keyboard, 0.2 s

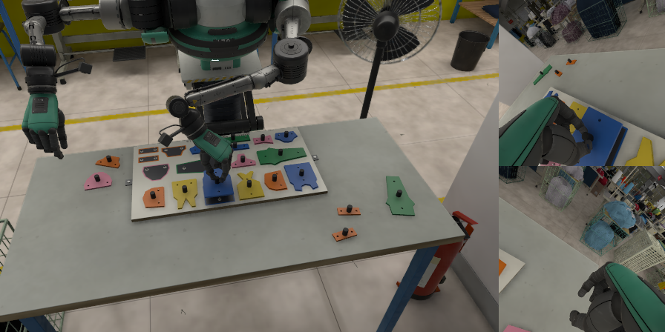R -458 608 723, 0 100 0, 11 0 -99, 13, tips 15 27 125, 15 66 125, 7 44 74, -10 40 66, -21 39 60. L -86 732 754, 0 100 -1, -94 0 35, 2, tips 15 -35 125, 16 -58 125, 7 -45 63, -10 -43 56, -22 -42 51. Base. Camera 783, 0 68 74, 100 0 0

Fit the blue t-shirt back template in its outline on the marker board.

L> f10 w1 x2
